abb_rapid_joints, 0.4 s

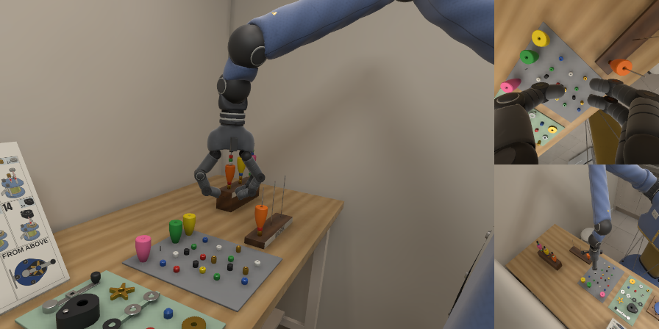R joints 128 9 -124 107 -54 28 -62, 686 68 139, -1 0 -100, -37 -93 1, 38, tips 0 -31 159, 15 30 160, -15 29 160. Torso joints 626. Base. Camera 43 453 393, 81 -55 -22, -54 -84 7
MoveAbsJ [127.7,8.9,-123.6,107.2,-54.1,28.5,-62.4], vmax, fine, tool0;
g_MoveTo 37.6;
Set_thumb [0.0,-30.6,158.7];
Set_index [15.2,29.5,160.3];
Set_middle [-15.2,29.5,160.0];
Set_torso [626.1];
Set_base [0.0,0.0,0.0];

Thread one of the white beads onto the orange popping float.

MoveAbsJ [125.7,6.1,-125.9,106.8,-50.6,25.5,-77.3], vmax, fine, tool0;
g_MoveTo 37.7;
Set_thumb [0.0,-30.5,158.7];
Set_index [15.2,29.6,160.2];
Set_middle [-15.2,29.6,159.9];
Set_base [0.0,0.1,0.0];
